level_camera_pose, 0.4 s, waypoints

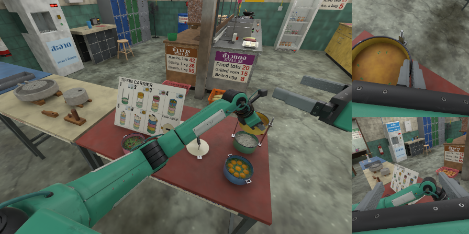R 265 161 302, -53 7 84, 85 2 53, 110. L 372 450 484, 74 68 1, 1 0 -100, 5. Base. Camera 644, 0 63 78, 100 0 0
R566540326447507584585502553110 L593613371574568501501500400005 B500500500

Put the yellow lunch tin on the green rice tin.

R566540326447507584585501553110 L593627371574568501501500400000
